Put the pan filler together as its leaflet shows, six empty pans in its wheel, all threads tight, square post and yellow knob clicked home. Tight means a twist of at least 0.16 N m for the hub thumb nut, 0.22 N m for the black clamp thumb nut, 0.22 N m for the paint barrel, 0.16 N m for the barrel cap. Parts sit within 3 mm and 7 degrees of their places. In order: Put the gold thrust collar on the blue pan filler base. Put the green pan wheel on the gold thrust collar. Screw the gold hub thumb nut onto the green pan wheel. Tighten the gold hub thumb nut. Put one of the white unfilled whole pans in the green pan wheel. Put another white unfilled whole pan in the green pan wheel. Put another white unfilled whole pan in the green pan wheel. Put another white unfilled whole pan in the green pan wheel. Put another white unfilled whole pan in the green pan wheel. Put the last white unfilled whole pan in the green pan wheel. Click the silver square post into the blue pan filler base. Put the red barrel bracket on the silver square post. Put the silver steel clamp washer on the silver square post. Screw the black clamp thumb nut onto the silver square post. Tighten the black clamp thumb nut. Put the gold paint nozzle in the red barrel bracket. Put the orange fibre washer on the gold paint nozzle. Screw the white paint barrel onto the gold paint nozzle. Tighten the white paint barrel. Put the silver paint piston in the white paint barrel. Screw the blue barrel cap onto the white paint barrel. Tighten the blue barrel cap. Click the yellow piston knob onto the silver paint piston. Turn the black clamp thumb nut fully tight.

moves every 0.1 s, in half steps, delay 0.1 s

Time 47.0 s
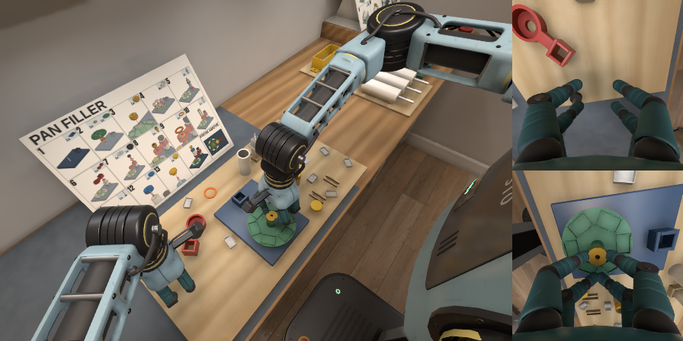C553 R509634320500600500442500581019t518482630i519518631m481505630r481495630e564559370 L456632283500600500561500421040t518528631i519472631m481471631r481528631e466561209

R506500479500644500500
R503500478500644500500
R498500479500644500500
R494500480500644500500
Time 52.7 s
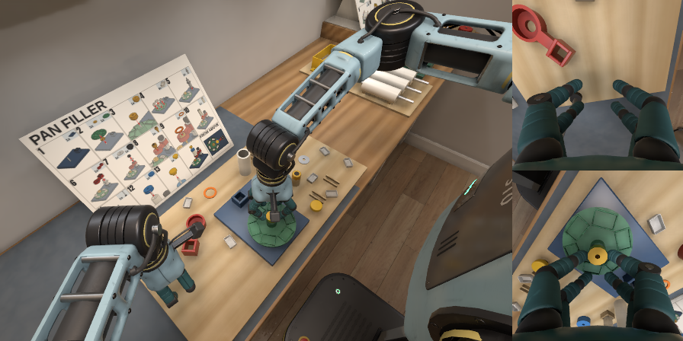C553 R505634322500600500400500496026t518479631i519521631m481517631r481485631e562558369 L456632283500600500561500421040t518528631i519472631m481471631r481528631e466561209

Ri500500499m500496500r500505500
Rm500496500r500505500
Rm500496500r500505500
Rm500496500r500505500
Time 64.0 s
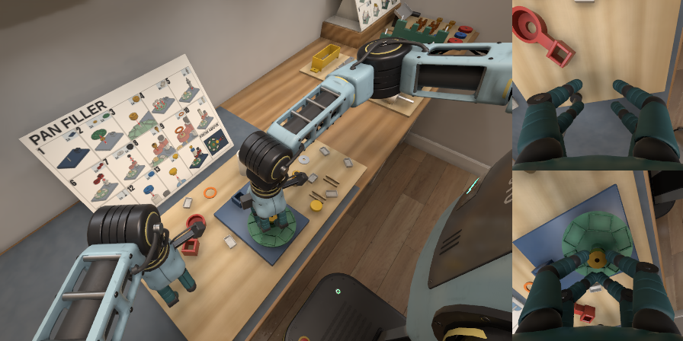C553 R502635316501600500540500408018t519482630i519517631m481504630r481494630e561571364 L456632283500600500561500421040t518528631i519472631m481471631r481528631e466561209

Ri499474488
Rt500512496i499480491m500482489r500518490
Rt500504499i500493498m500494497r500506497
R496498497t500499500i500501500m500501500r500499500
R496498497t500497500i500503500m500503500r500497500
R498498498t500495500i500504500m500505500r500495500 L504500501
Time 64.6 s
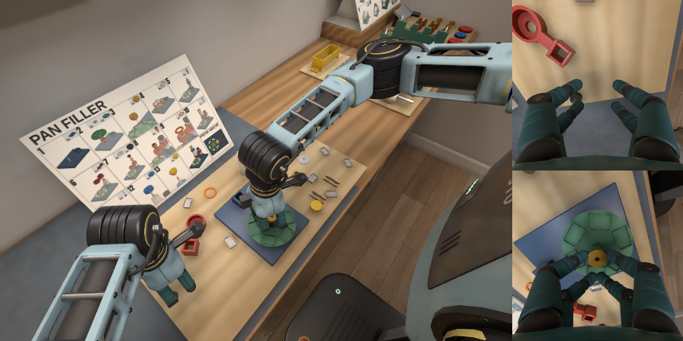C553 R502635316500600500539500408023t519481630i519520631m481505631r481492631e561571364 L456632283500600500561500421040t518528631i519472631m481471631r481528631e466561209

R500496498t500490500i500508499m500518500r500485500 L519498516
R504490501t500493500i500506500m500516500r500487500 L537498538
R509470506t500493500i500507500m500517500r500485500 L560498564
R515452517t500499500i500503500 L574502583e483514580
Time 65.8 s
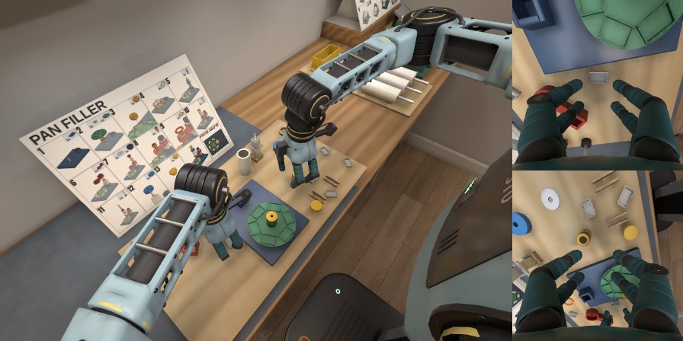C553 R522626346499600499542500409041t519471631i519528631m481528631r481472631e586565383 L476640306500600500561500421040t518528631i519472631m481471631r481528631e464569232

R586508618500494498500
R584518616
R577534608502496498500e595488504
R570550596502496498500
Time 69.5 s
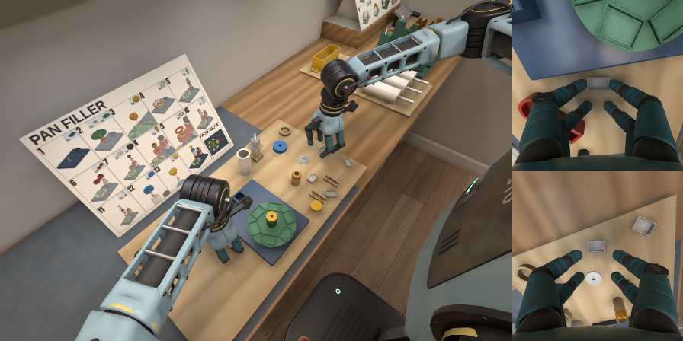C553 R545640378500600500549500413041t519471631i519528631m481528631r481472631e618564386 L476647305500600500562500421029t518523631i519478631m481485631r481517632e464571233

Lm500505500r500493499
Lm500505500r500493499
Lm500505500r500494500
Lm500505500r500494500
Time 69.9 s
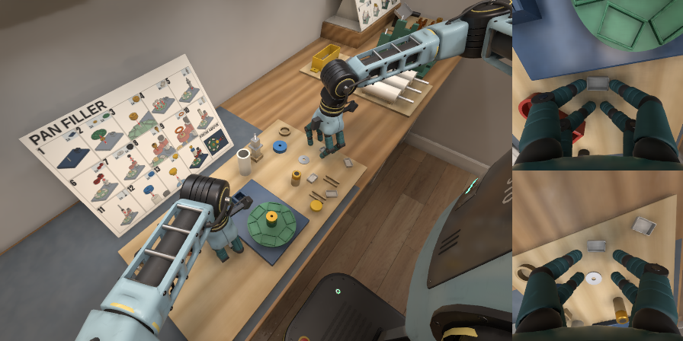C553 R545640378500600500549500413041t519471631i519528631m481528631r481472631e618564386 L476647305500600500562500421030t518523631i519477631m481490631r481511631e464571233

Lm500505500r500495500
Lt500497500i500504500m500505498r500496498
Lt500494498i500509498m500509495r500493496
Lt500494498m500510495r500493496
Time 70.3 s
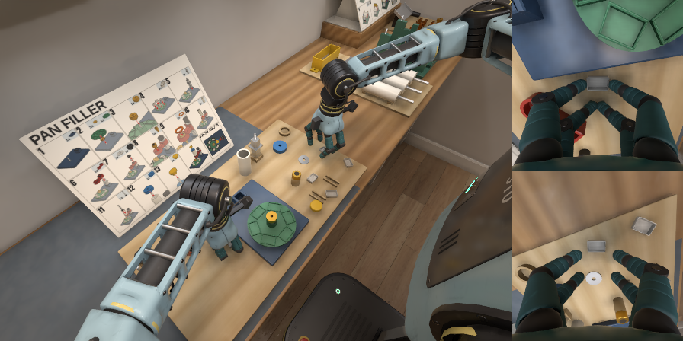C553 R545640378500600500548500413041t519471631i519528631m481528631r481472631e618564386 L476647306500600500561500421028t518522631i519478631m481493632r481506631e464571233

Li500508498
Lr500493497
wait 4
L500500498
hold
hold
L501492496
L501484496500498500500
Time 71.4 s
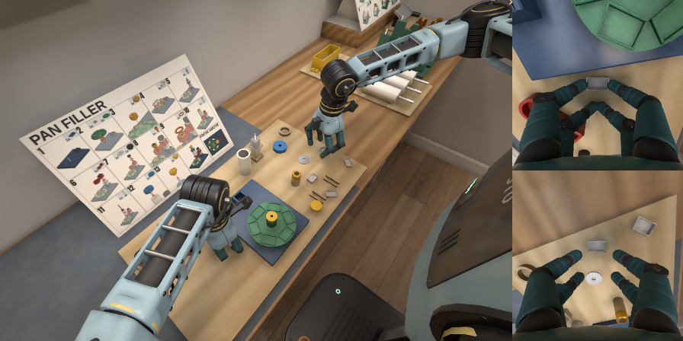C553 R545640378500600500549500413041t519471631i519528631m481528631r481472631e618564386 L476647305500600500562500421026t518521630i519479631m481494631r481506630e464571233

L507462497500484500500
L517444497500468500500
L548434494500450500500
L582438491500440500500
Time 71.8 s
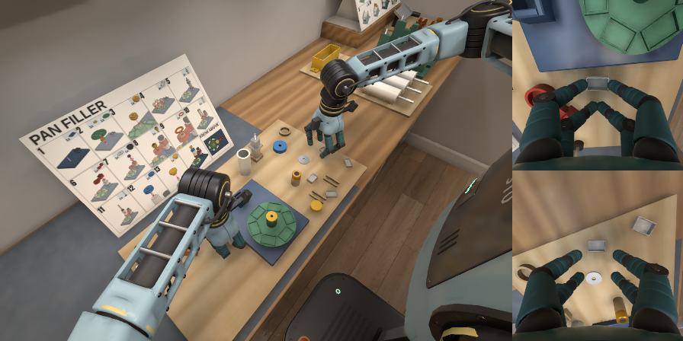C553 R545640378500600500549500413041t519471631i519528631m481528631r481472631e618564386 L478640305500600501570500429026t518521630i519479631m481494631r481506630e464570231

L611458487500434500500
L619480486498434500500
L599510488498440500500
L567528492500448500500
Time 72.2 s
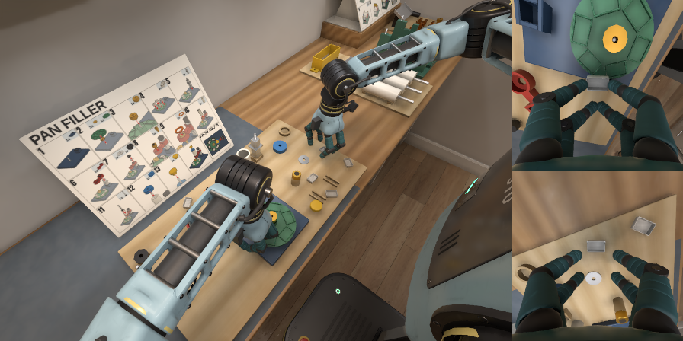C553 R545640378500600500548500413041t519471631i519528631m481528631r481472631e618564386 L496634303500600500592500461026t518521630i519479631m481494631r481506630e464570233

L534528495500466500500
hold
L505504497
hold
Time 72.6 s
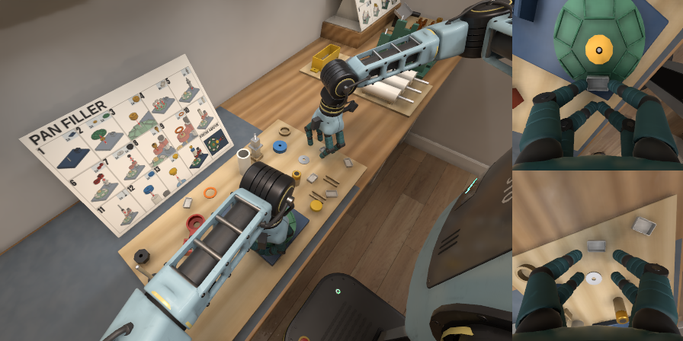C553 R545640378500600500549500413041t519471631i519528631m481528631r481472631e618564386 L502638302499600500598500479026t518521630i519479631m481494631r481506630e465574236

hold
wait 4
L502500498491496494500
L504498499482494490500
L502498500474494488500
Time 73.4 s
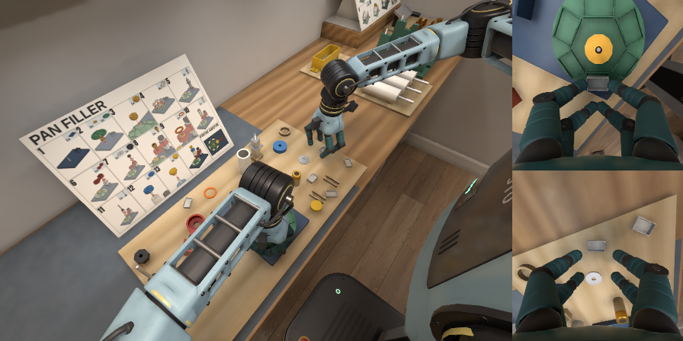C553 R545640378500600500548500413041t519471631i519528631m481528631r481472631e618564386 L502638302501600497598498480026t518521630i519479631m481494631r481506630e465574236

L502500502473498490500
L500502502
L500504500
L500504500498500500500
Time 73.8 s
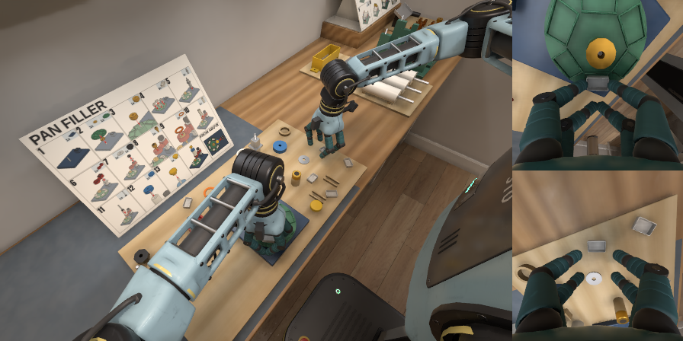C553 R545640378500600500549500413041t519471631i519528631m481528631r481472631e618564386 L502638303507598484598491483026t518521630i519479631m481494631r481506630e466575242

L498504500500500500500
L498506498509500504500
L501508494519500508500
L504510493527500510500
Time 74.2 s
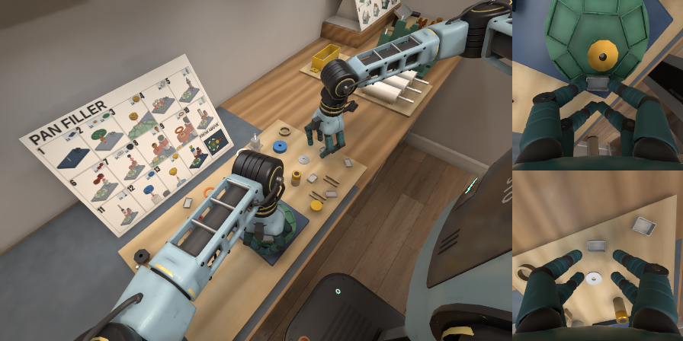C553 R545640378500600500548500413041t519471631i519528631m481528631r481472631e618564386 L502639303505599486598492482026t518521630i519479631m481494631r481506630e467575243

L504510491529500510500t500497500i500507498m500506498r500495498
L504506493521500506500t500499500i500502499m500502499r500498499
Lt500501500i500499500m500499500r500501500
L500500498t500503500i500496500m500497500r500503500
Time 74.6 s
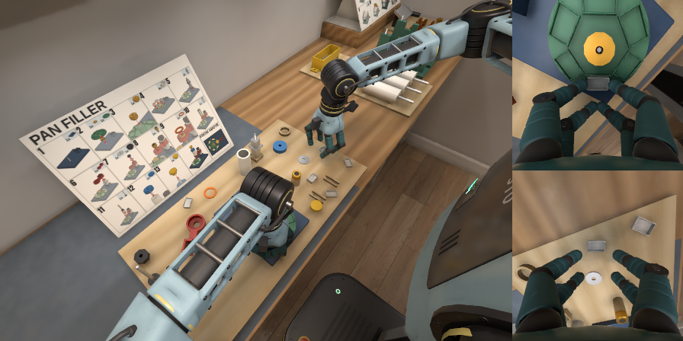C553 R545640378500600500548500413041t519471631i519528631m481528631r481472631e618564386 L502640302500600501598500482027t518522631i519479631m481493631r481506631e466575236

Lt500505500i500495500m500495500r500505500
L500496498t500509500i500491500m500482500r500518500
L500492498t500509500i500493500r500517500
Lt500504500i500497500m500487500r500513500
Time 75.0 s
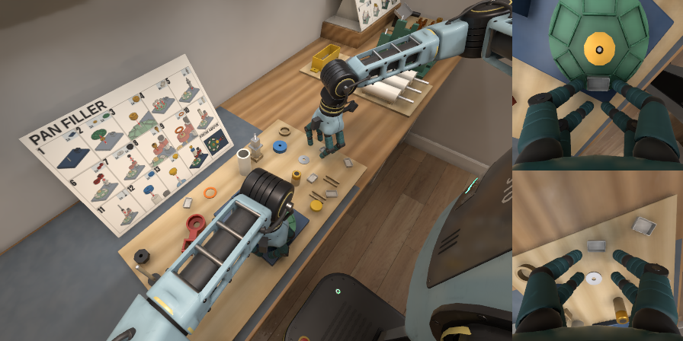C553 R545640378500600500549500413041t519471631i519528631m481528631r481472631e618564386 L502640302500600501598500482041t518529631i519472631m481483631r481517631e466575235

Lt500497501i500502501
Lt500495500r500503500
Lt500496500i500503500
hold
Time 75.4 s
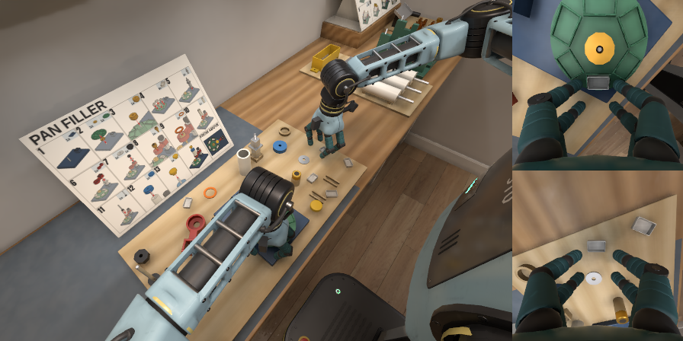C553 R545640378500600500549500413041t519471631i519528631m481528631r481472631e618564386 L502640302500600501598500482039t518528631i519473631m481474631r481526631e466575235

hold
R502508502 L502472498
R501516504500502500500 L500446498500494500500t500502500i500498500m500498500r500502500
R502528502 L493438505500464502500
R502532500 L482450508500430502500t500501500e495482505
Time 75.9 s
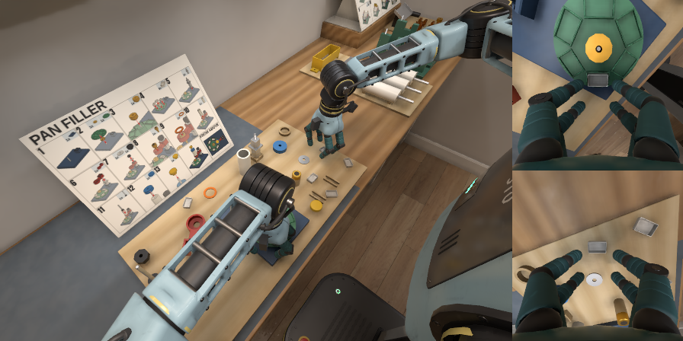C553 R545641378500600500548500413041t519471631i519528631m481528631r481472631e618564386 L502637302501600501598500482037t518527631i519473631m481474631r481526631e465574235

R500528498 L470470518502404502500
R500520498t500505500i500496500m500495500r500505500 L460486524504394503500
R500512498 L453496527503390505500
Rt500506500i500496500m500495500 L451498529503390505500
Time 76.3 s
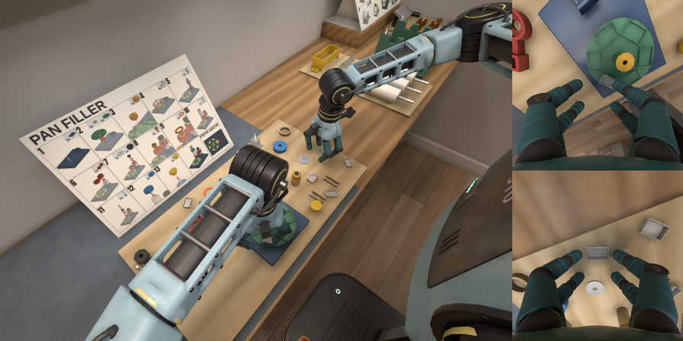C553 R545646379500600500548500412039t519472631i519528631m481527631r481472631e617566386 L498629305499600501595501531041t518528631i519472631m481472631r481528631e465572236

Rt500506500i500496500m500495500r500504500 L451498529505390503500
Rt500506500i500496500m500495500r500504500 L451500529505390503500
Rt500506499i500496500m500495500r500504500 L451500527507390504500
Rt500501499i500501500m500495500r500504500 L451500529507390504500
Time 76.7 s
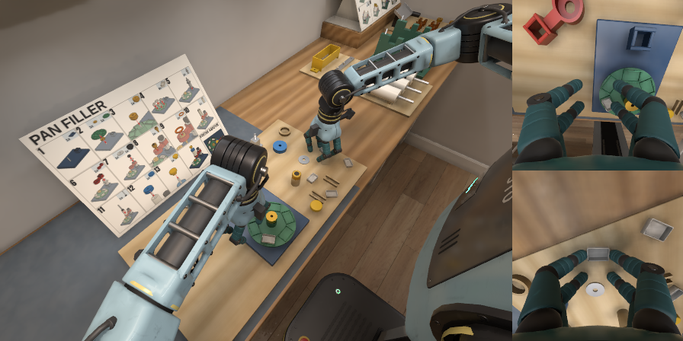C553 R545647379500600500548500412028t519479632i519523631m481521631r481478631e617566386 L489629310496600502555501584041t518528631i519472631m481472631r481528631e465573238

Rm500495500r500504500 L451498529507390504500
Rm500495500r500504500 L453500529507388504500
Rm500495500r500504500 L453498529509390504500
Rm500495500r500504500 L451498529509390504500
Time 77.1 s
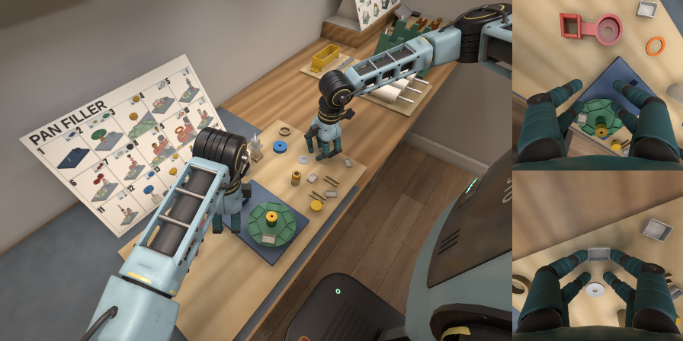C553 R545647379500600500548500412029t519480631i519525631m481516631r481482631e617566386 L481629315494600502499498600041t518528631i519472631m481472631r481528631e466575240

Rt500499500m500495500r500504500 L451498529511390504500
Rm500495500r500504500 L451500529511390504500
Rm500495500r500504500 L451500529513390505500
Rm500495500r500504500 L449498528514390503500
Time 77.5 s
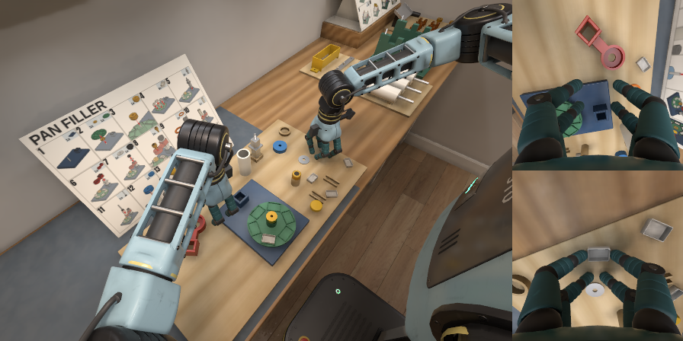C553 R545647379500600500548500412030t519479631i519525631m481510631r481487631e617566386 L471629321491600502431492572041t518528631i519472631m481472631r481528631e468577244

Rm500496500r500504500 L451498529516390503500
Rr500504500 L451500529516390503500
Rr500504500 L451500529516390503500
Rr500505500 L451498529516390503500
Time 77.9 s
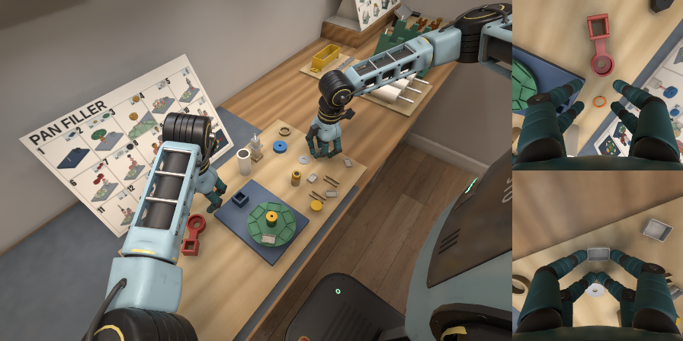C553 R545647379500600500548500412030t519479631i519525631m481505631r481491631e617566386 L462629327488599503402488512041t518528631i519472631m481472631r481528631e470579249

Rt500502499i500496499m500495498r500504498 L451498527516392503500
Rt500506499i500491498m500490496r500508496 L451498527518392504500
Rt500504500i500496500m500498499r500504499 L451500527520392504500
Rt500501500i500497500m500495498r500505499 L451502527520390504500
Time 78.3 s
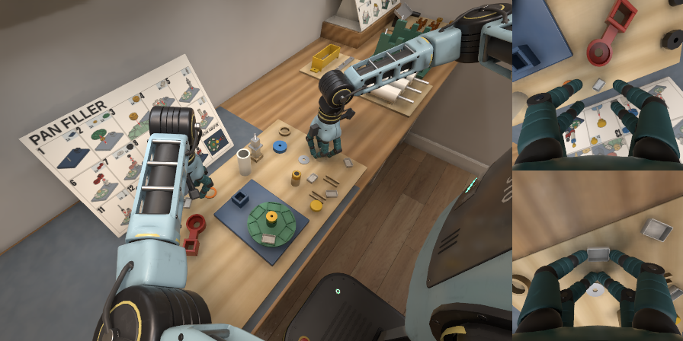C553 R545647379500600500548500412027t519480630i519523631m481505631r481493631e617566386 L453629332485599503415489448041t518528631i519472631m481472631r481528631e472580255

Rt500503499i500493498m500491496r500509496 L460514524520390502500
Ri500492498 L470530516520398502500
Rt500505499i500492498m500490496r500510496 L484548507516428503500
L494554501
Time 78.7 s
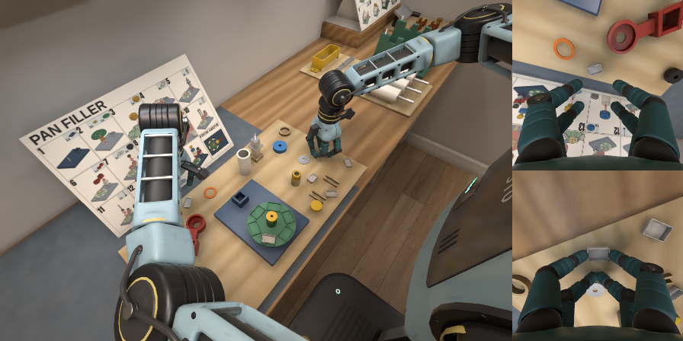C553 R545647379500600500548500412026t519480631i519523631m481505631r481493631e617566386 L446631336483599503459495409041t518528631i519472631m481472631r481528631e475581261

L500542500
hold
hold
L501500496500500500500
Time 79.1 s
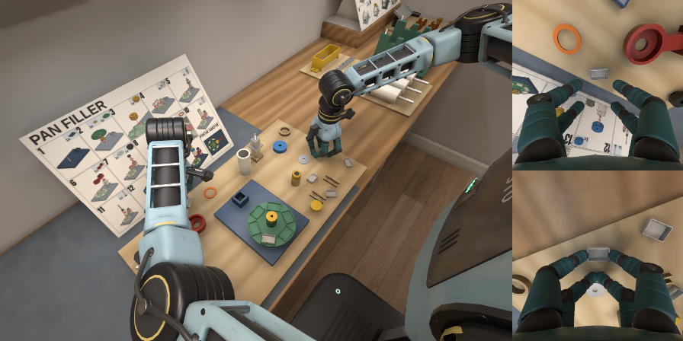C553 R545647379500600500548500412026t519480631i519522631m481505632r481493631e617566386 L445639337481598504481500402041t518528631i519472631m481472631r481528631e477583262

L501498496
hold
L500498498
R500498498
R500492498
R500484498500496500500
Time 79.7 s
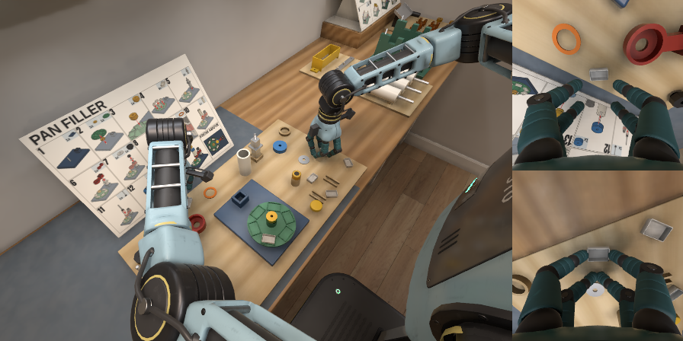C553 R545647379500600500548500412026t519480631i519522631m481505632r481493631e617566386 L445639337481598503481500402041t518528631i519472631m481472631r481528631e477583262

R499468496500480500500
R498454489500460500500
R492448480500442500500
R488448471500430500500
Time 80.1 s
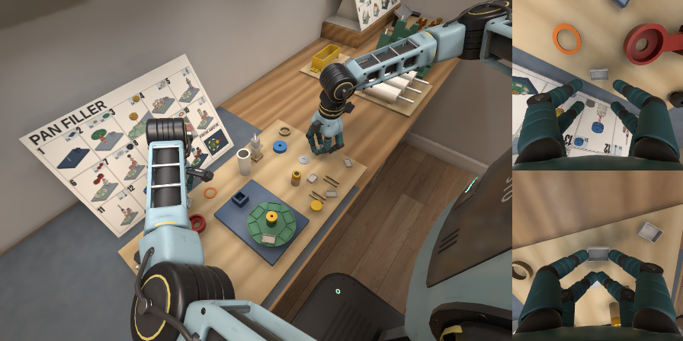C553 R544641378500600500560500420026t519480631i519522631m481505632r481493631e618565386 L445639337481598503481500402041t518528631i519472631m481472631r481528631e477583262

R484456460500424500500
R480464451500422500500
R477474446500422500500e462490504
R475480442500422500500
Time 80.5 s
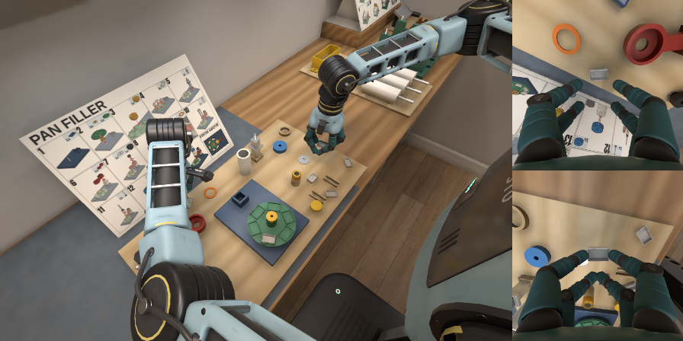C553 R541634371500600500589500455026t519480631i519522631m481505632r481493631e615563387 L445639337481598503481500402041t518528631i519472631m481472631r481528631e477583262

R475486442500422500500
R476488440500422500500
R476492440500422500500
R476494440500422500500
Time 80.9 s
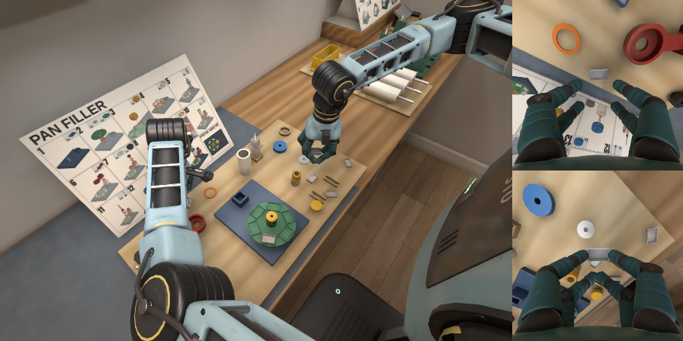C553 R537631361500600500600500501026t519480631i519522631m481505632r481493631e608562387 L445639337481598503481500402041t518528631i519472631m481472631r481528631e477583262

R476496440500422500500
R476498440500422500500
R476498440500422502500
R476498440500422502500
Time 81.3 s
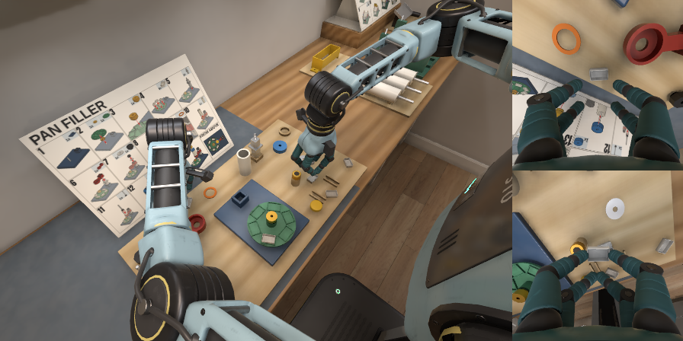C553 R532631351500600500588499547026t519480631i519522631m481505632r481493631e599562386 L445639337481598503481500402041t518528631i519472631m481472631r481528631e477583262

R476498440500422500500e445496488
R476500440500422500500e444494486
R476500440498422500500
R476498440498424500500
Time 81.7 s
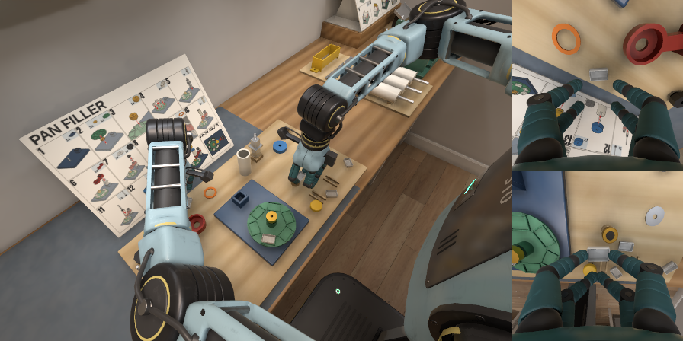C553 R528631341500600501556499583026t519480631i519522631m481505632r481493631e590562384 L445639337481598503481500402041t518528631i519472631m481472631r481528631e477584262

R478500438498424500500
R478502438500422502500
R478510440500422502500
R479516444500424502500
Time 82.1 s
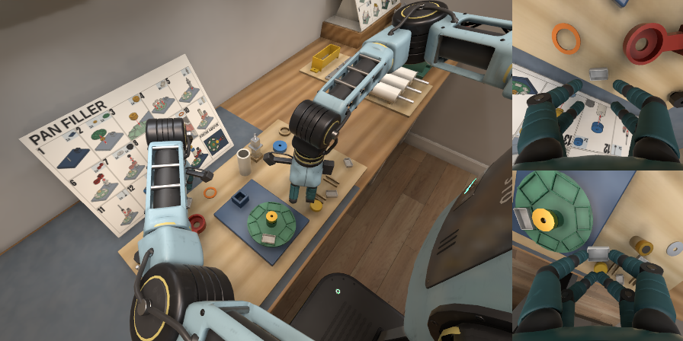C553 R523631330500600500513500599026t519480631i519522631m481505632r481493631e580562381 L445639337481598503481500402041t518528631i519472631m481472631r481528631e477584262

R485528456500430500500
R490534469500438500500
R495528483500460502500
R500514492498480502500
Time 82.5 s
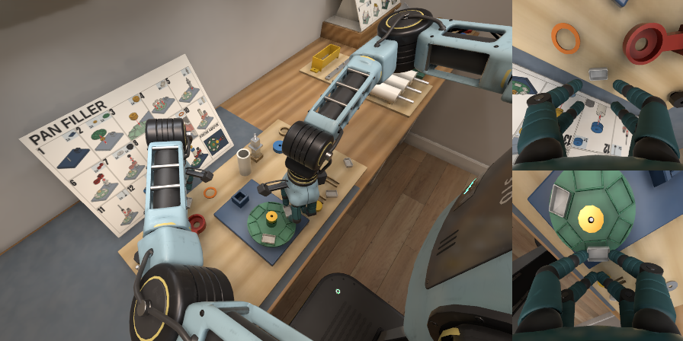C553 R520636323501600501475500597026t519480631i519522631m481505632r481493631e572564376 L445639337481598503481500402041t518528631i519472631m481472631r481528631e477584262

hold
hold
hold
hold
hold
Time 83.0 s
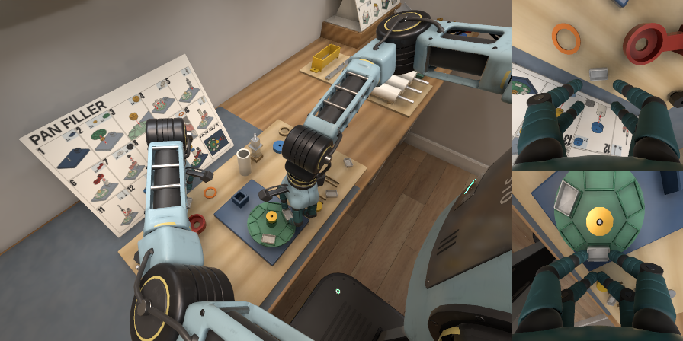C553 R520637322500600500467500594026t519480631i519522631m481505632r481493631e572565376 L445639337481598503481500402041t518528631i519472631m481472631r481528631e477584262

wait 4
R502500500
hold
hold
R502498500509500494500
R502498500517500485500
R500498498525498481500
R499500496522498482500
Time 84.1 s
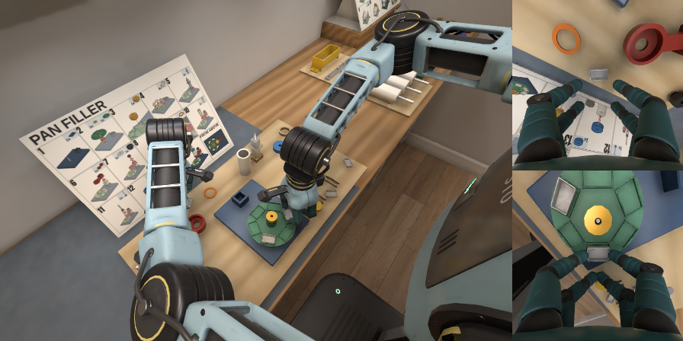C553 R520638323504600504467498594026t519480631i519522631m481505632r481493631e570564374 L445639337481598503481500402041t518528631i519472631m481472631r481528631e477584262

R499502496517500489500
R501504496
R501504496502500498500
R501504496
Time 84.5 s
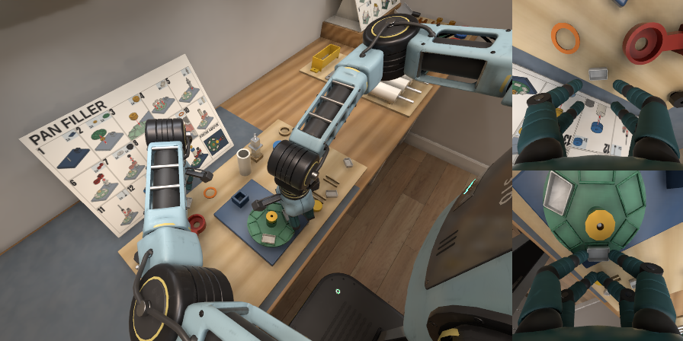C553 R520638323512598514466491594026t519480631i519522631m481505632r481493631e563564369 L445639337481598504481500402041t518528631i519472631m481472631r481528631e477584262

R502504498492500507500
R504506501485500515500
R507508504477500520500
R507510506475500519500t500504499i500495499m500493497r500508497
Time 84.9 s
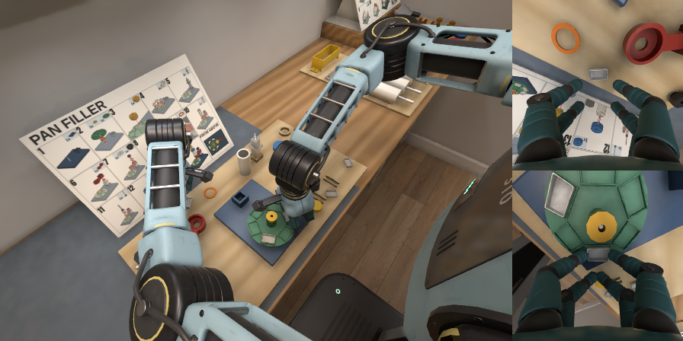C553 R520639322509599511466493594026t519480631i519522631m481505632r481493631e565564371 L445639337481598504481500402041t518528631i519472631m481472631r481528631e477584262

R505506505483500513500t500501500i500498500m500497499r500503499
Rt500499500i500501500m500501500r500499500
Rt500497500i500503500m500503500r500497500
Rt500495500i500505500m500505500r500495500
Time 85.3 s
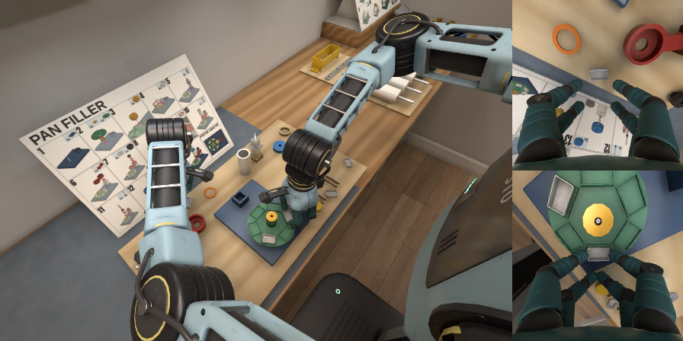C553 R520640323500600500467500594027t519480631i519523631m481505632r481493632e572566376 L445639337481598503481500402041t518528631i519472631m481472631r481528631e477584262

R502496498t500489500i500511500m500521499r500482499
R502492498t500494500i500506500m500519499
Rt500499500i500501500
Rt500503500i500495500
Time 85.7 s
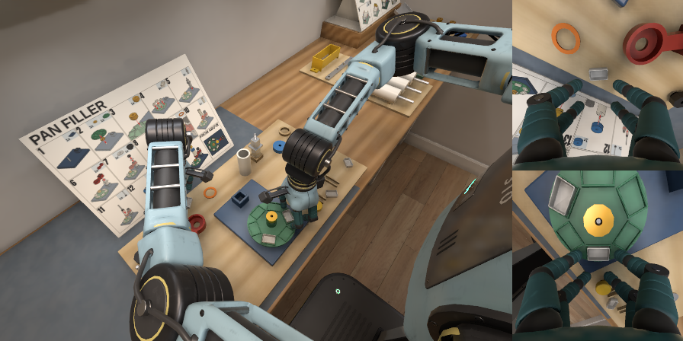C553 R520640323500600500466500594044t519471631i519531631m481521632r481479632e572566376 L445639337481598503481500402041t518528631i519472631m481472631r481528631e477584262

hold
hold
hold
R509476506500502500500t500498500i500501500m500502500r500498500 L503506496502496511500
